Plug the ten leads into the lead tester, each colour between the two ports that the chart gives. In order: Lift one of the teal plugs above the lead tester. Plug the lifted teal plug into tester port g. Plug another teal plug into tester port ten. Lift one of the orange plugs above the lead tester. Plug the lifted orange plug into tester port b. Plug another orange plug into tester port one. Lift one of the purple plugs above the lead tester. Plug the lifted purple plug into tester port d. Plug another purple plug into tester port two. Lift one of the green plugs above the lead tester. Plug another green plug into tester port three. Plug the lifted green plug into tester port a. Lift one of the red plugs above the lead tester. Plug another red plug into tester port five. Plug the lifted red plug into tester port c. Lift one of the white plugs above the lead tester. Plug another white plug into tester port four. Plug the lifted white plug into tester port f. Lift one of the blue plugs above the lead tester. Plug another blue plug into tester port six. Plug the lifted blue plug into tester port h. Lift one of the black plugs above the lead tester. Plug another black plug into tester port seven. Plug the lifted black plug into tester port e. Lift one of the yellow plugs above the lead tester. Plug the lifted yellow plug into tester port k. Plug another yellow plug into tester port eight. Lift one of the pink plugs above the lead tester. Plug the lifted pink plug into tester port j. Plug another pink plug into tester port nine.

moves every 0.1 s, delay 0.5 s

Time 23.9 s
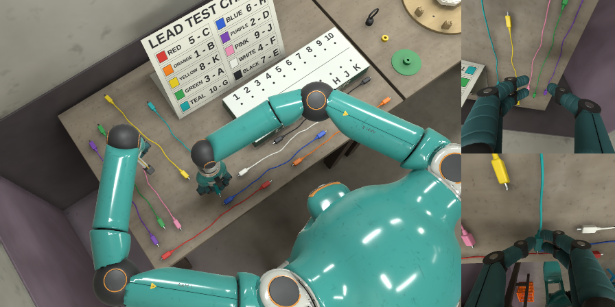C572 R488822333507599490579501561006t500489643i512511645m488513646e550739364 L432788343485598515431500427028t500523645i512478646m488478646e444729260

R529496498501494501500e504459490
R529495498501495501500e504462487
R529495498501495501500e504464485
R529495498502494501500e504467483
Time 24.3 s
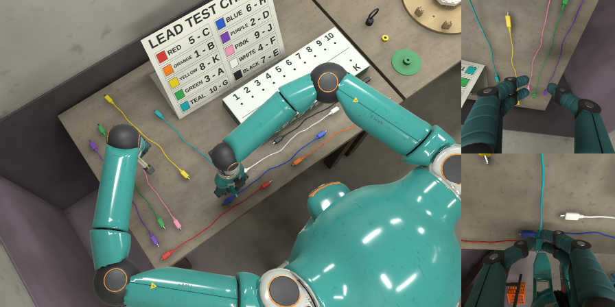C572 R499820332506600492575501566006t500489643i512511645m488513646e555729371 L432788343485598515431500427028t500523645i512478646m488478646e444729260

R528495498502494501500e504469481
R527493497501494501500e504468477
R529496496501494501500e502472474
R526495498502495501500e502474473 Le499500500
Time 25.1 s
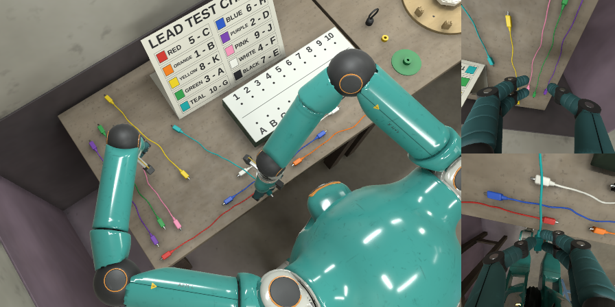C572 R526816330502600498561501579006t500489643i512511645m488513646e559696358 L432788343485598514431500427028t500523645i512478646m488478646e445729260

hold
hold
hold
L504503502
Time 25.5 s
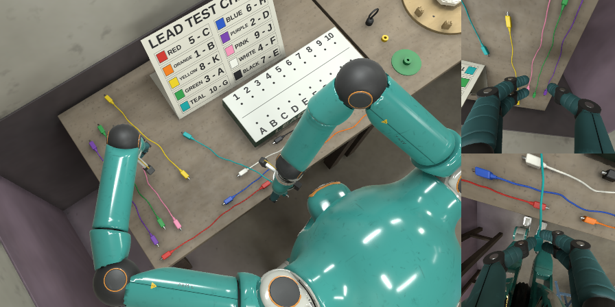C572 R535814330500600500556500583005t500489643i512510645m488513646e560687347 L432787343484598515431500427028t500523645i512478646m488478646e445728260

L508506506
L514512511500499500500
L520517516500498500500t500501500
L525522520500498500500t500497499i500503499m500503499
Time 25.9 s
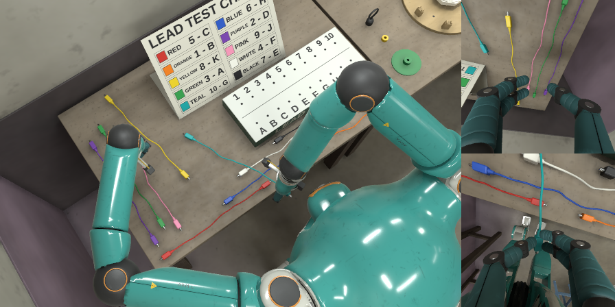C572 R537814329500600500556500583005t500489643i512510645m488513646e560686346 L432788343485598514431500427028t500523645i512478646m488478646e444729260

L528525522500497500500t500501500i500499500m500499500
L530526523500497500500t500498500i500502500m500502500
L531526524501497501500t500495499i500504499m500504499
L530525524501498501500t500492498i500506498m500506498e509512529
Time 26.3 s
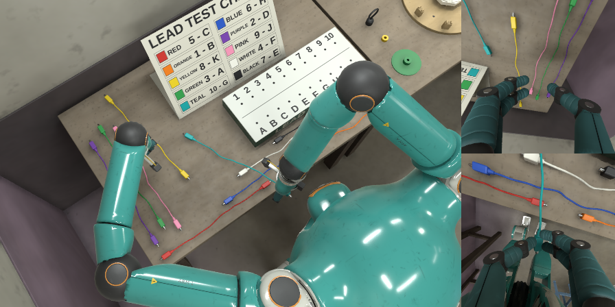C572 R537814329500600500556500583005t500489643i512510645m488513646e560686346 L435790346485598514432500427028t500523645i512478646m488478646e445730263

L530525524500498500500t500502501i500499501m500499501
L531524525500497500500t500504501
L530524523501497500500t500505502
L526521519501498500500
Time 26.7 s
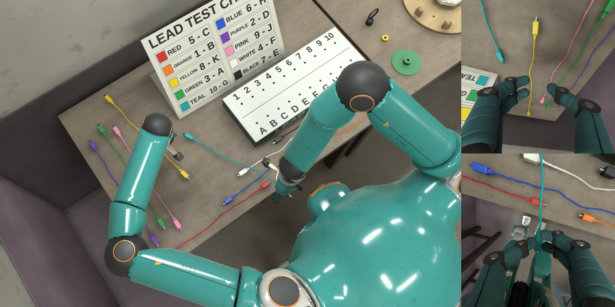C572 R537814329500600500556500583005t500489643i512510645m488513646e560686346 L448802357484598514435500424026t500522645i512479646m488479646e446736274

L520517515
L514511510500499501500
L509507506
hold
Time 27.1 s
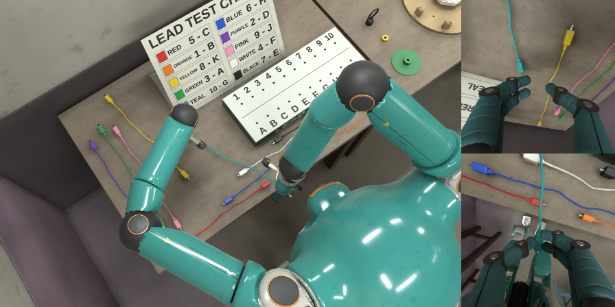C572 R537814329500600500556500583005t500489643i512510645m488513646e560686346 L462813368483598513438500421025t500521645i512480647m488480647e451742287

hold
hold
L499503500501499499500
L498507501501498499500t500499500i500501500m500501500
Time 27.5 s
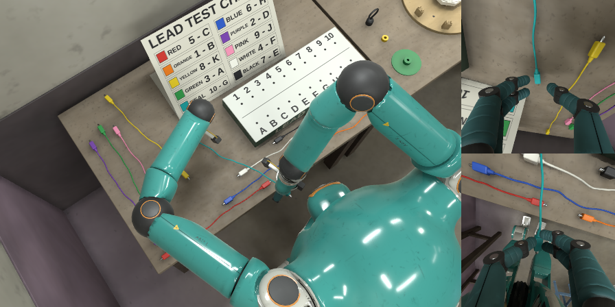C572 R537814329500600500556500583005t500489643i512510645m488513646e560686346 L469819373482597513440499420027t500523646i512479647m488479647e456747296

L497513502500496500500
L497518503500495500500t500499500
L497519503500495500500
L497516503500495500500
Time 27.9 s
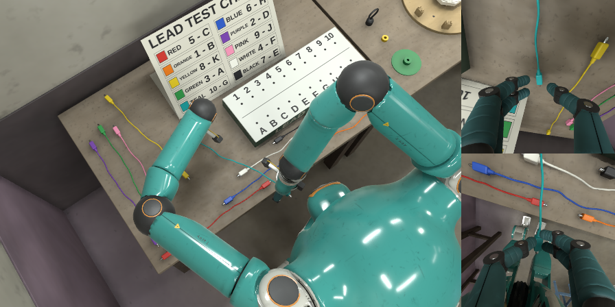C572 R537814329500600500556500583005t500489643i512510645m488513646e560686346 L470820374482597513440500420027t500523646i512479647m488479647e457748297

L498512502
L499508501500498500500
Le501498501
L500501500
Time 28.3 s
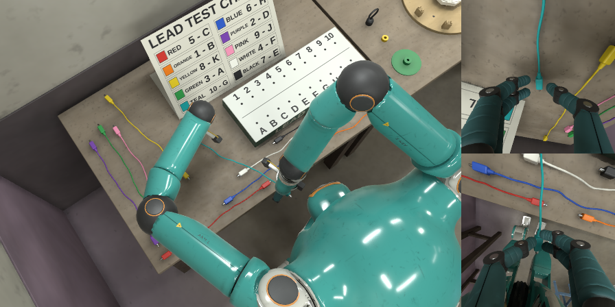C572 R537814329500600500556500583005t500489643i512510645m488513646e560686346 L468826375482598512445500417025t500522646i512480647m488480647e458751298

hold
hold
L500501498t500499500i500501500m500501500
Lt500495499i500504499m500504499
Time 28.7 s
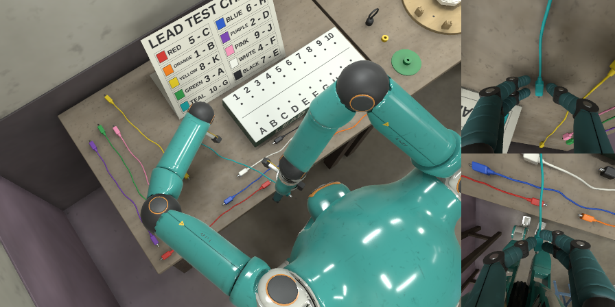C572 R537814329500600500556500583005t500489643i512510645m488513646e560686346 L468831375481598511449500414025t500522646i512480647m488480647e460754299

L500501498t500489496i500509497m500509497
Lt500483493i500514495m500514495
Lt500485494i500513496m500512496
Lt500488495i500510497m500511496
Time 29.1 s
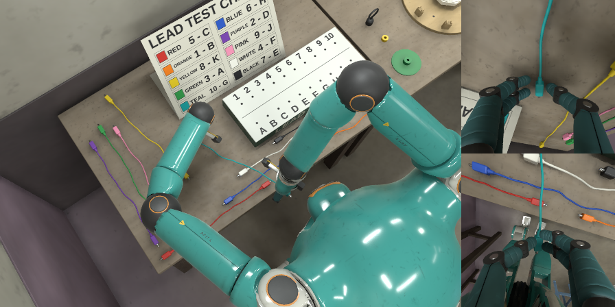C572 R537814329500600500556500583005t500489643i512510645m488513646e560686346 L468831376481598512449500414025t500522646i512480647m488480647e460754299

Lt500486494i500511496m500513495
Li500512496m500514495
Lt500486494
Li500512495
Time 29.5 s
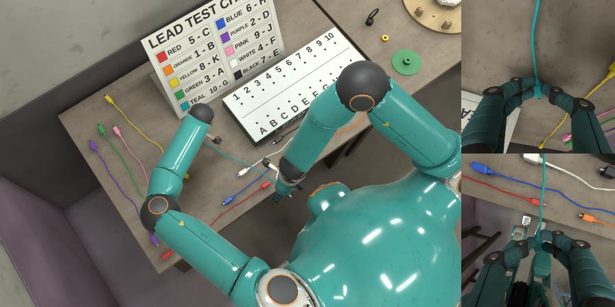C572 R537814329500600500556500583005t500489643i512510645m488513646e560686346 L468831375481598511449500414008t500512642i512488644m488487645e459754299

hold
hold
R500499502500498499500 L500496498
R499498505499496498500 L501489497
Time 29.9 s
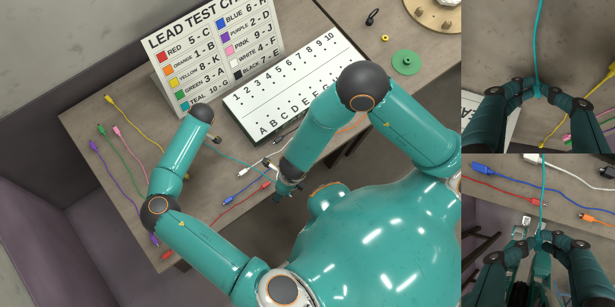C572 R537814329500600500556500583005t500489643i512510645m488513646e560686346 L468831375481598512449500414006t500511642i512489645m488487645e459754299

R497497509499494497500 L503479496501501501500
R496495513499491495500 L505471497502503501500t500490495i500508497m500513494
R496493517498488493500 L506473498503507503500m500514494
R496492520497487493500 L508481501505512505500
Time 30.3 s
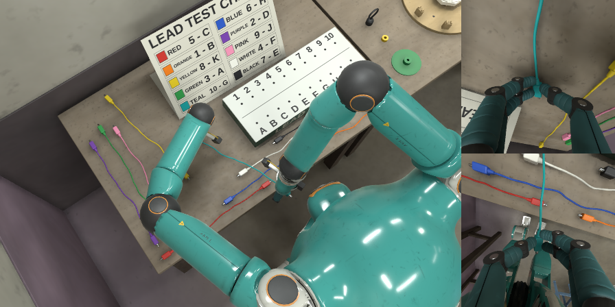C572 R537814329501600500555500583005t500489643i512510645m488513646e560686346 L468830375481598512449500414005t500510643i512489645m488487645e459754299

R496492521498487493500t500508497i500493497m500492497 L508486503507514507500
R495492521498486492500m500492497 L508488504508515507500
R495493520498486492500t500493506i500503504m500503504 L508488503508516507500
R496493520497486492500t500494506m500502504 L508489504508516507500
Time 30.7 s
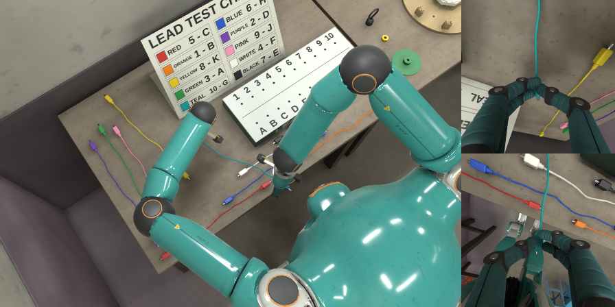C572 R536812334507600499546498589000t500495640i512505643m488507644e562689356 L469821373480597514446501416000t500505641i512497642m488489646e457749296

R496493520497486492500t500496505i500501503m500500503 L508488504508515507500e495492493
R495493520498487492500t500501502i500498501 L509489504507515507500e496492493
R496493517499489494500t500507497i500494498m500494497 L507490503506513506500e496495493
R496494513499491495500t500515492i500487495m500487494 L505493502505510504500e497497494
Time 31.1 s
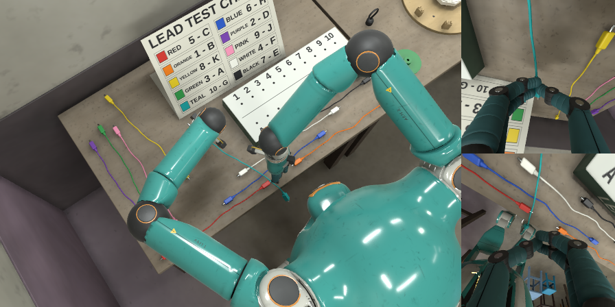C572 R534808343518598498526497596000t500498640i512504643m488504643e567696369 L473815375475592529429503430000t500505641i512497642m488489646e455745293

R498498508499494496500t500518490i500485493m500485493 L503497501504507503500
R499498505500496498500t500518489i500485492m500485492 L502497502503504502500
Rt500516491i500488494m500487494
R500500501500499500500t500514492i500489494m500488494
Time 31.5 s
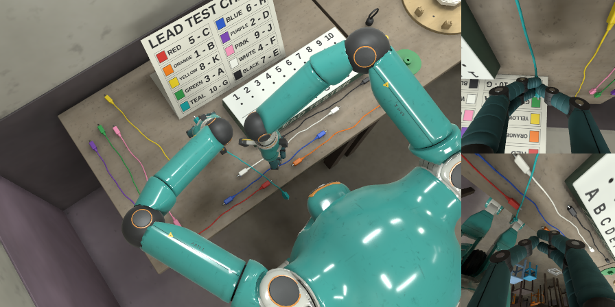C572 R533806351529596499508499600000t500493646i512506647m488505647e568702374 L476810377474586543416502446000t500505641i512497642m488489646e452743290

Rt500515491i500488494m500487493
Rt500515492m500488494
hold
Re503506506
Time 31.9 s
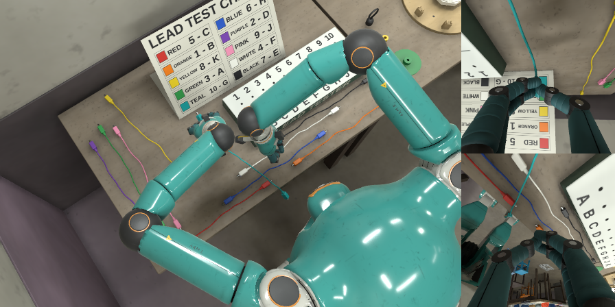C572 R532804355534594501498500600000t500498644i512502645m488502645e567703375 L477808378475582551410500456000t500505641i512497642m488489646e451742288

Rt500513493i500490495m500489495e507518516
Rt500512493m500490495e510527522
Re510531523
Re510532520
Rt500513493e509535517
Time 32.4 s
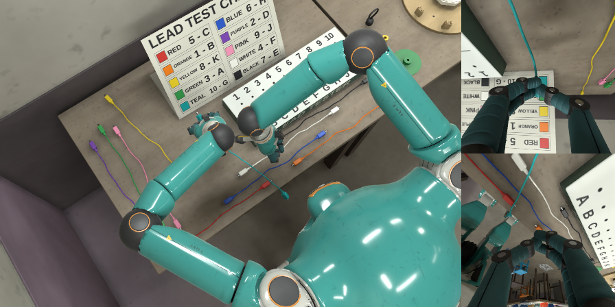C572 R531804355534594501497500600000t500498644i512502645m488502646e567703375 L477808378475582551410500456000t500505641i512497642m488489646e451742288

Re508535514
Re507538512
Rt500512493e506539509
Re506538506
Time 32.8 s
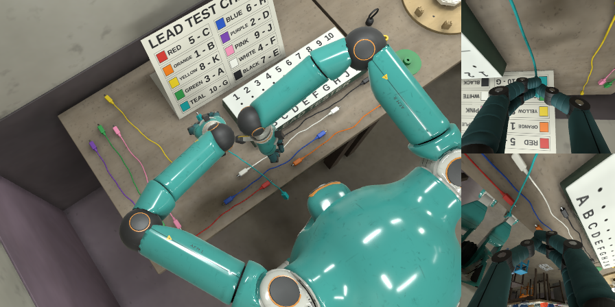C572 R531804355534594501497500600000t500497644i512502645m488502646e571713383 L477808378475582551410500456000t500505641i512497642m488489646e451742288

Rt500513493e504540503
Re503533501
hold
hold
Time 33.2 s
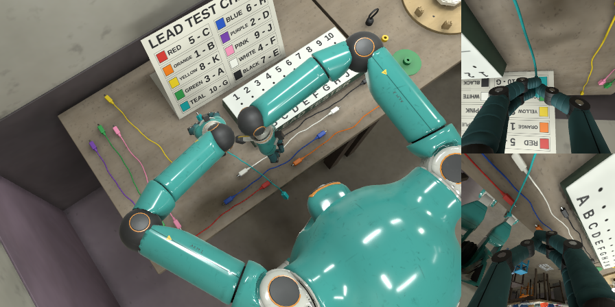C572 R532804355534594501497500600000t500497644i512502645m488502646e574729389 L477808378475582551410500456000t500505641i512497642m488489646e451742288

hold
hold
hold
hold
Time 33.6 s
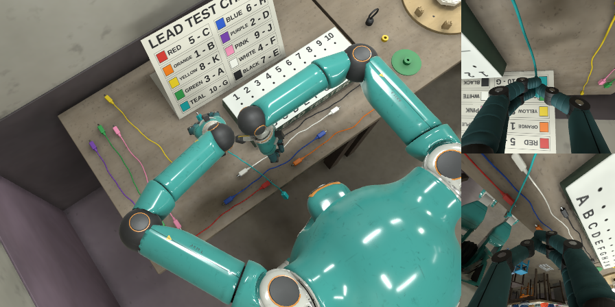C572 R531804355534594501498500600000t500497644i512502645m488502646e577745391 L477808378475582551410500456000t500505641i512497642m488489646e451742288

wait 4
L499502500499499499500
L498505500497498498500
L496509499495495497500
L493513499494492495500
L491516498492490494500
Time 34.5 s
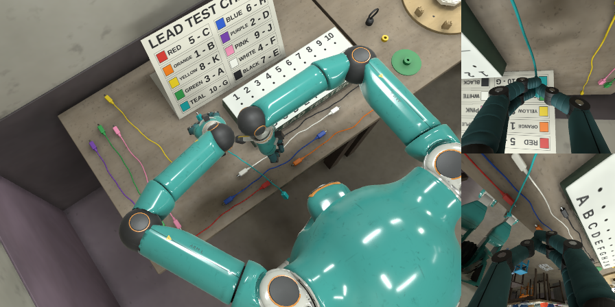C572 R531804355534594501497500600000t500497644i512502645m488502646e576745391 L477808378475582551410500456000t500505641i512497642m488489646e451742288

L489518498491489493500
L488519498490488493500
L488519498490488493500
L489519498491488493500
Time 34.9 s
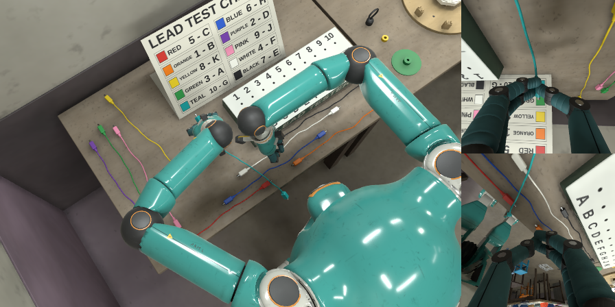C572 R531804355534594501497500600000t500497644i512502645m488502646e576745391 L476811377475585546413501451000t500505641i512497642m488489646e452742289

L489519498491488493500
L490516498492490494500
L493513498494493495500
L495509499496495497500
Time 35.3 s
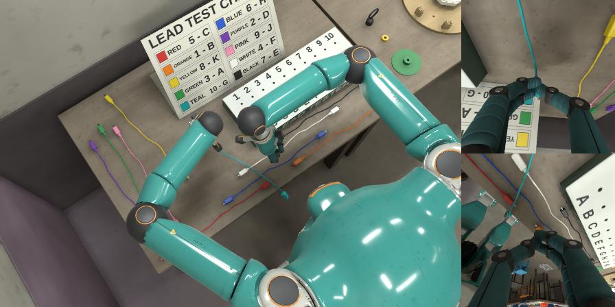C572 R531804355534594501497500600000t500497644i512502645m488502646e576745391 L471819376478593529423502436000t500505641i512497642m488489646e454746292

L497505500498497498500
Lt500499499i500498500m500507496
Lt500513503i500485503m500493499
L500500500500500500500t500522505i500478505m500484501
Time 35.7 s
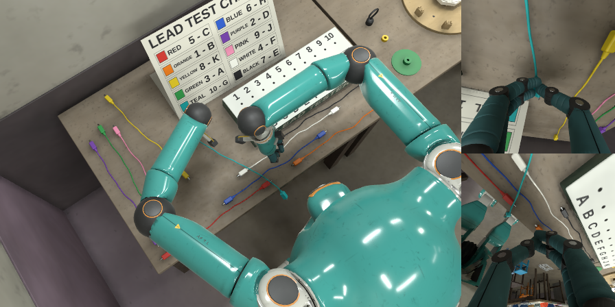C572 R531804355534594501497500600000t500497644i512502645m488502646e576745391 L467826375484598514434501425000t500505641i512497642m488489646e457750296

Lt500524504i500478504m500482501
Lt500515502m500488501
Lt500506500
Lt500501500
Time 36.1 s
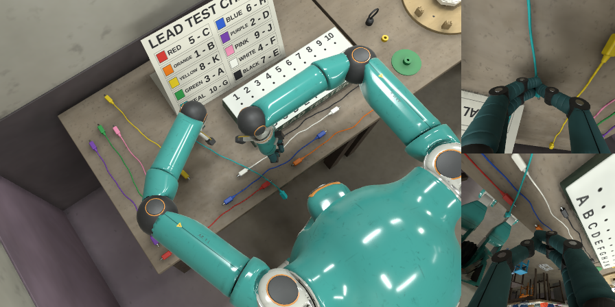C572 R531804355534594501497500600000t500497644i512502645m488502646e576745391 L466828375487598511437500422000t500505641i512496642m488489646e458752297

hold
hold
hold
hold
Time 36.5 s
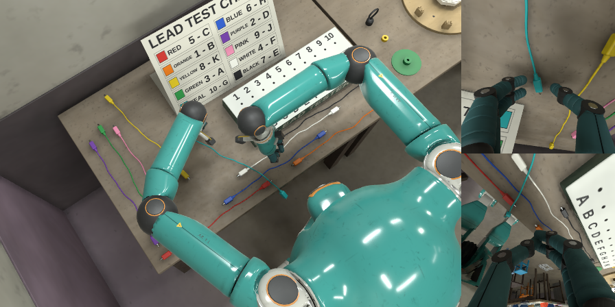C572 R531804355534594501497500600000t500497644i512502645m488502646e576745391 L466828375487598511437500422039t500529645i512473647m488472646e458752297

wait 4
Rt500512493
Rt500507497i500495498m500495498
Rt500487506i500513505m500514505
Rt500461509i500535508m500536508
Rt500437504i500558504m500562503
Rt500446498i500554499m500552499
Rt500467494i500534496m500533495
Rt500482494i500522494m500520494
Rt500489496
Rt500496498i500507497m500506497
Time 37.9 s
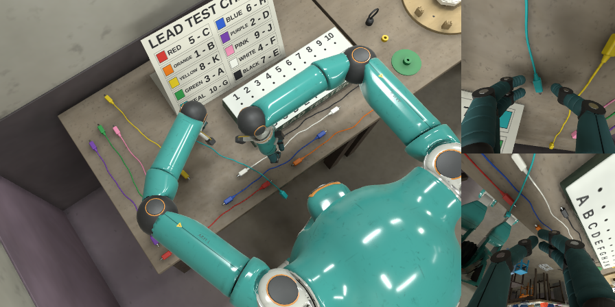C572 R531804355534594501497500600013t500484650i512514650m488515651e576745391 L466828375487598511437500422041t500529645i512472647m488472646e458752297

Rt500508499i500494499m500493499
Rt500512499i500489499m500489499
Rt500512499i500490499m500490499
Rt500509499i500490499m500490499
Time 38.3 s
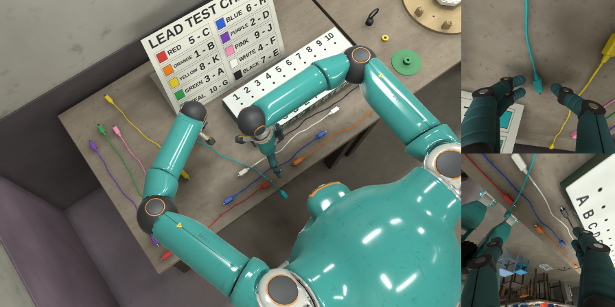C572 R531804355534594501497500600119t500430648i512567650m488567649e576745391 L466828375487598511437500422041t500529645i512472647m488472646e458752297

Rt500507500i500489500m500488500
Rt500505500i500488500m500488500
Rt500505500i500488500m500487499
Rt500506500i500488496m500488494
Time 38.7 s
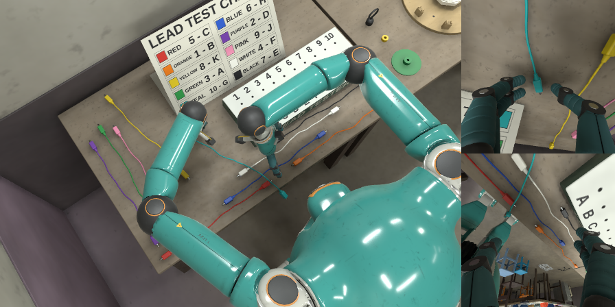C572 R531804355534594501497500600115t500433646i512566647m488565647e576745391 L466828375487598511437500422041t500529645i512472647m488472646e458752297

Rt500508500i500488491m500487489
Rt500509500i500487485m500487486
Rt500509497i500489488m500489490
Rt500509493i500490493m500490495
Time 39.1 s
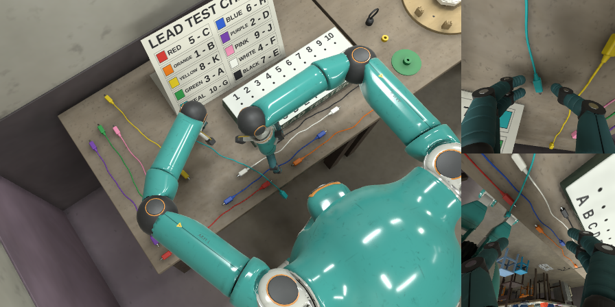C572 R531804355534594501497500600092t500443645i512553647m488552647e576745391 L466828375487598511437500422041t500529645i512472647m488472646e458752297

Rt500509489i500490497m500491498
Rt500512487i500494499m500494499
Rt500510491i500495500m500494500
Rt500508495i500496500m500496500
